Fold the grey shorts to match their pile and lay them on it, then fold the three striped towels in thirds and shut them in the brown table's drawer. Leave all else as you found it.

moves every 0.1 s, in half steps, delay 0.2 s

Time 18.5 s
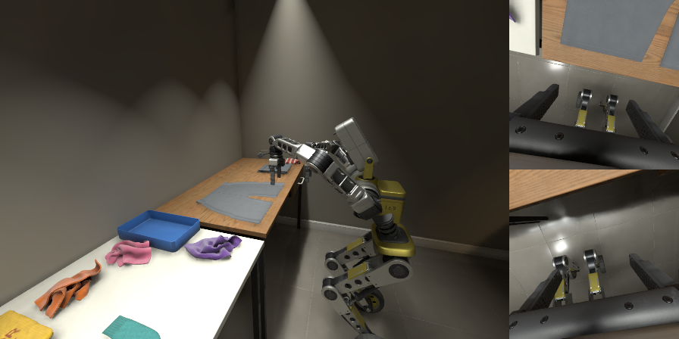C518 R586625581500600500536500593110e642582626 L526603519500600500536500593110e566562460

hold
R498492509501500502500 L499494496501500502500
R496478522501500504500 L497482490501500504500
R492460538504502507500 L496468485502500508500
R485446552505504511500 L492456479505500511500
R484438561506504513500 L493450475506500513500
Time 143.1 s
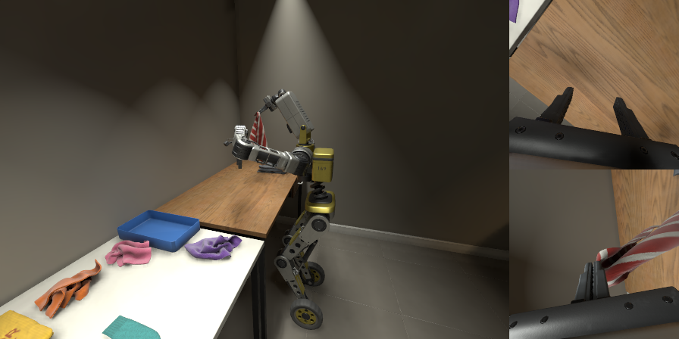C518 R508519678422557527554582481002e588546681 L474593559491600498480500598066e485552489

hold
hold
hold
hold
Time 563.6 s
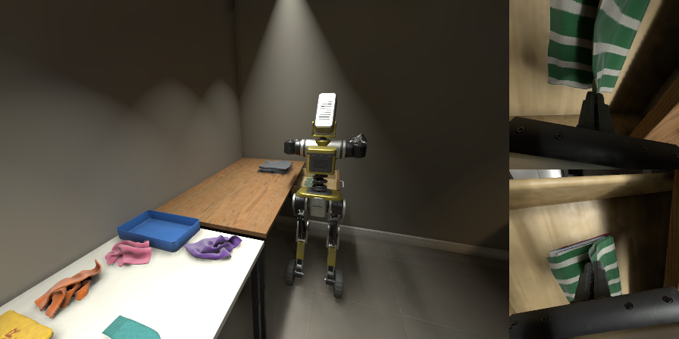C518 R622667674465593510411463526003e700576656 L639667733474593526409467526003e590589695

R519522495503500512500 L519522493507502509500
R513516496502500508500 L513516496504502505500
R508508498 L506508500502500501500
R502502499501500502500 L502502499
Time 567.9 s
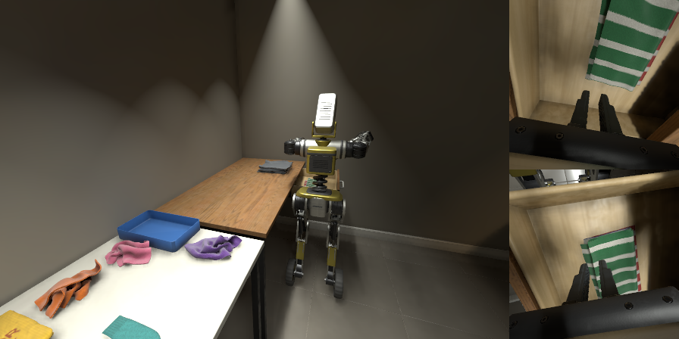C518 R636658669482598506406481528017e707569651 L653658728495598521405489529017e590585696

R472476510497500490500 L472476510493500498500
R477484508498500492500 L479482508495500497500
R488492503 L488492503
R496498501
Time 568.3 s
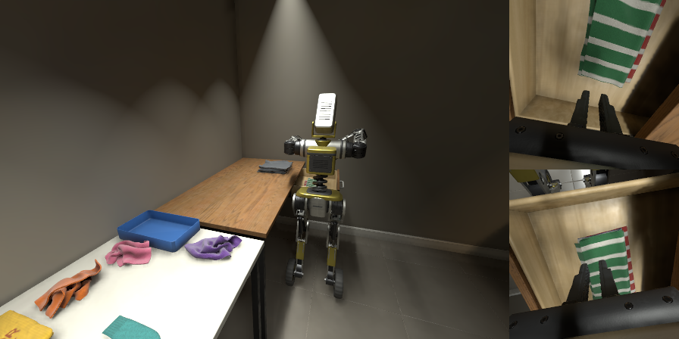C518 R629652671490599503405490528017e698565655 L647652730498599514404494529017e582581699

hold
hold
R513492496503502503518 L493488498498500501527
R531484493506504507500 L486472494498502499500
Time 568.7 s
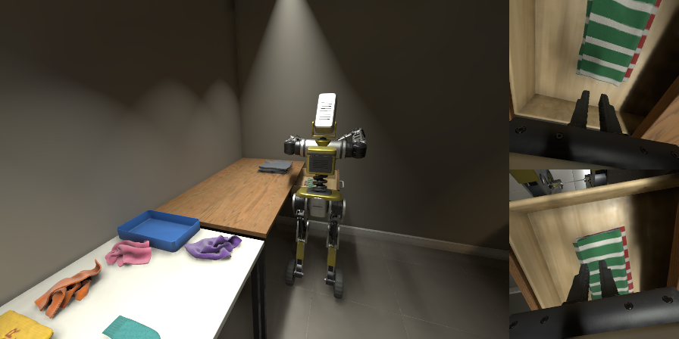C518 R628651672492600503404492528017e695564656 L645651731499599513404495529017e580581699

R552476492511504509500 L477454492499504498500
R564472491513504511500 L472444489497506497500
R568474492514504513500 L470442490497506497500
R571480493512504513500 L470444490497504497500
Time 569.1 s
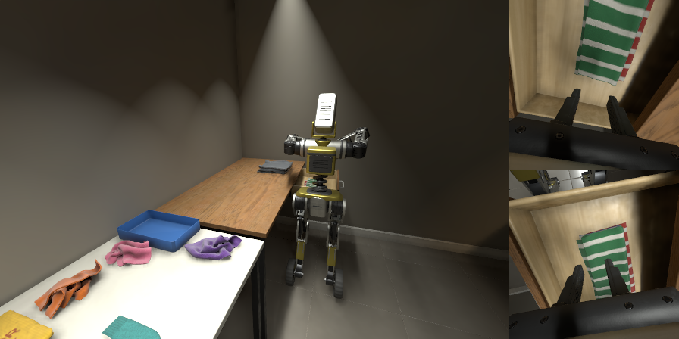C518 R636647670487599509406485530035e709561648 L641644729500599512405496531044e572576700

R569486493514506513500e580498420 L470448490498504499500
R569490493514506513500e568506417 L472450489498506499500
R570496497514504515500e573520403 L472454489498506499500
R572502499514504519500e569532390 L475458490496504499500
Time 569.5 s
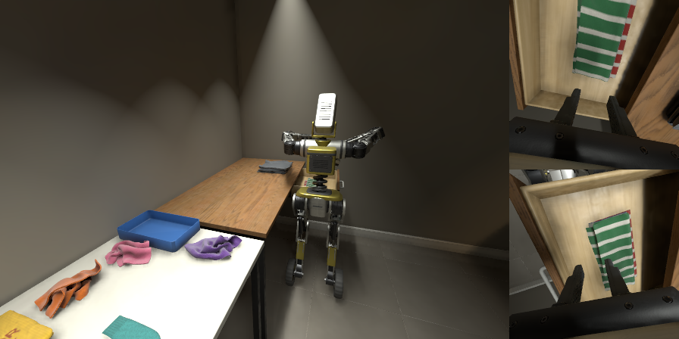C518 R649643669479596519409473531035e723561635 L636633727503599511406499534044e565571701

R573508501515504523500e562548379 L475462490496502501500
R576512504515504525500e548560375 L475462492498502501500
R578518505515506525500e532556381 L475464492498504501500
R574520506515504525500e515552398 L475466492
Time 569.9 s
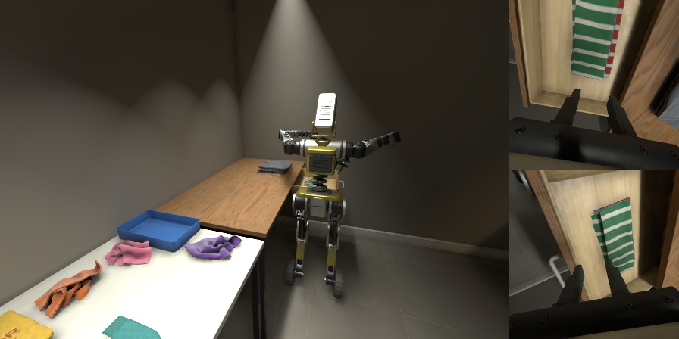C518 R665643668466589530415457530035e737568611 L630623725504600508407500537044e558566700

R569522510515504523500 L475466492497502503500
R562526514515504523500 L477466492497504503500
R552530517517504522500 L479466491
R543532519515504523500 L479468491496502501500
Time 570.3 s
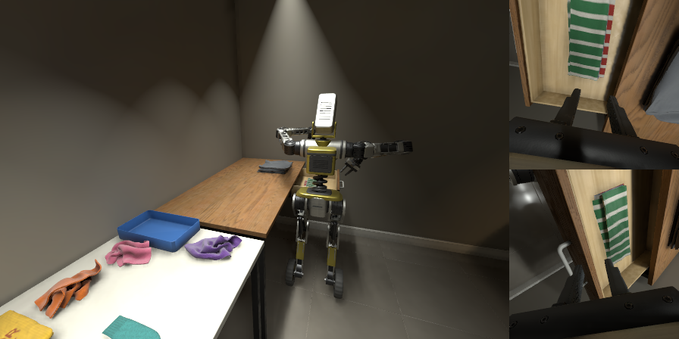C518 R683648670450575542427437527035e741580586 L623614723503600507408500539044e552563699

R536542519513504523500 L479468491494500502500
R531552523513504523500 L479470493495500504500
R527560524513504523500 L481470491495500504500
R521564523513504523500 L483472490494500502500
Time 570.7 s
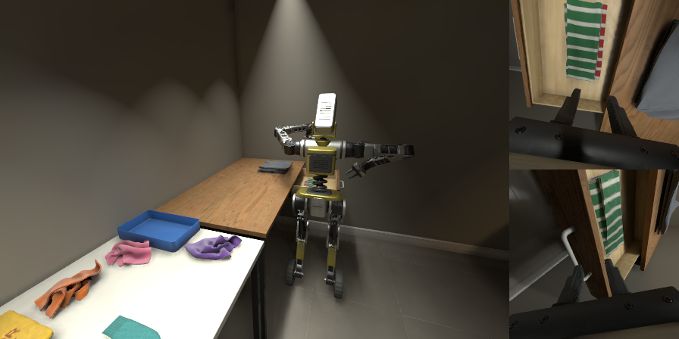C518 R691655673441563551439424522035e741585585 L619608721502600504408500540044e550561698

R514558519511506518500 L485478492494500502500
R508544514508504512500 L490484494
R504522507504502507500 L495490497
R501506502
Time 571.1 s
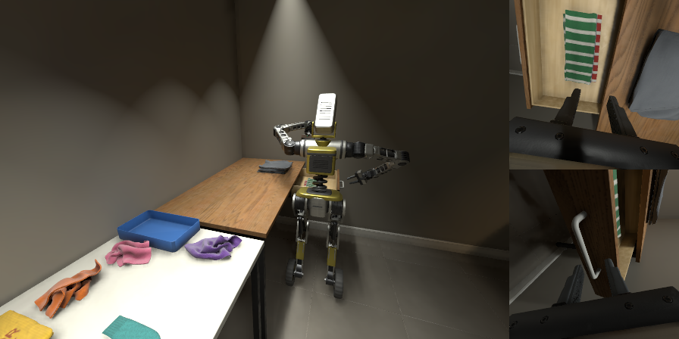C518 R696668678433547558453413517035e739597590 L616602720500600500409500540044e548558697

hold
L500502500
R500500500
hold
R497502503500500500495
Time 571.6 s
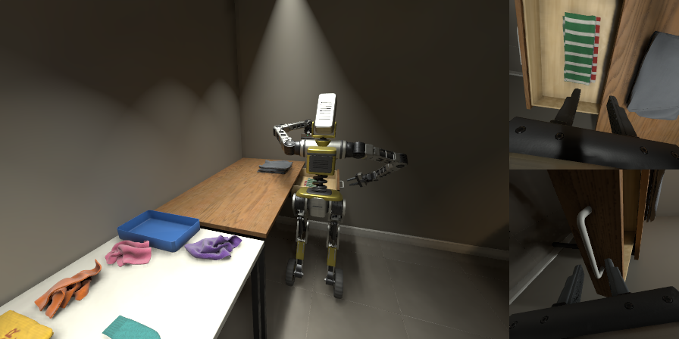C518 R697671679433544559456412516035e739600591 L615601719500600500409500540044e547558696

R491506507
R487510512
R482514517
R478516518
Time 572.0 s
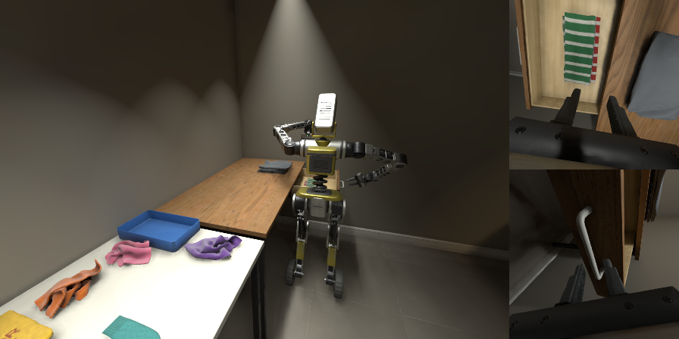C518 R695672680433544559456412516030e738601593 L615601719500600500409500540044e547558696

R476518519
R476518519
R477516521
R480514518501500498500
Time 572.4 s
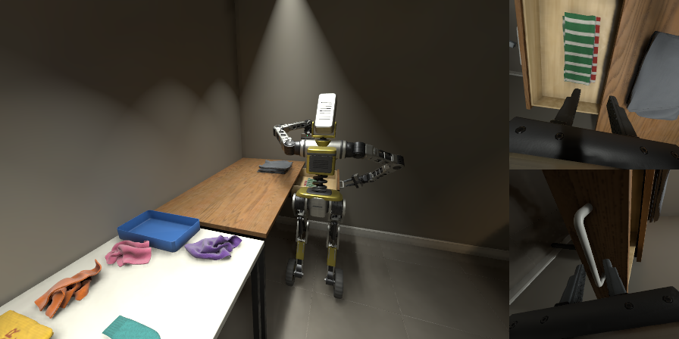C518 R691676684432544559456412516030e737604597 L615601719500600500409500540044e547558696

R485512513
R490508509
hold
hold
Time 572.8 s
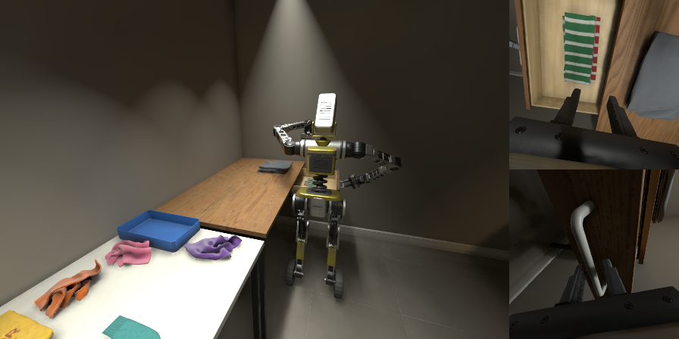C518 R687678688433544559455412515030e735608600 L615601719500600500409500540044e547558696

hold
R500500500500500500470
hold
hold
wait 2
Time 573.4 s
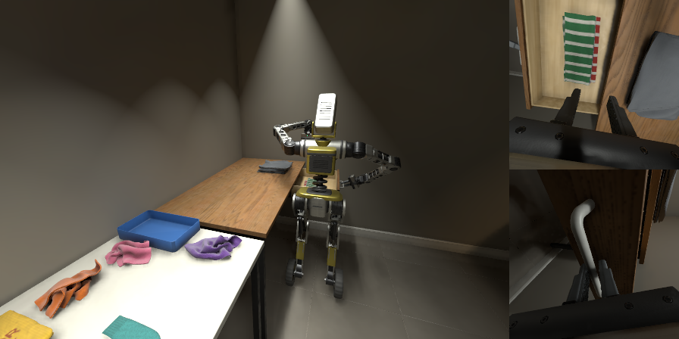C518 R687679688433545559455412516011e735608601 L615601719500600500409500540044e547558696

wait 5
R494494502
R488494503
R481494505
R469494509
R458494514
R448494516
